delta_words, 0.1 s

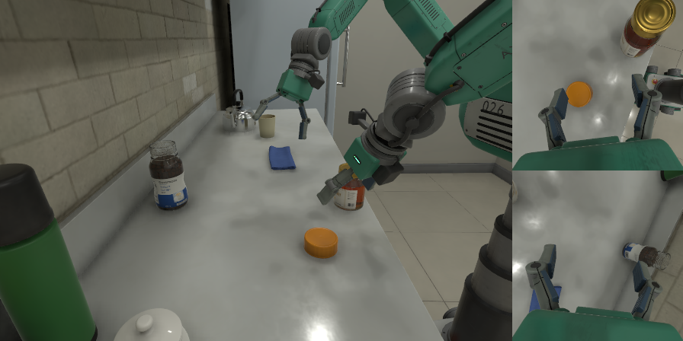R 47 202 696, -39 85 -36, -89 -45 -11, 108. L 161 274 504, -22 86 47, 90 -1 44, 94. Base. Camera 1281, -2 41 91, 100 4 0

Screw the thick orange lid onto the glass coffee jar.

R left 48 up 7 away 20 tipnear 13 cw 11 tipleft 2 L left 30 down 5 near 17 tipnear 17 tipright 8 B500500500
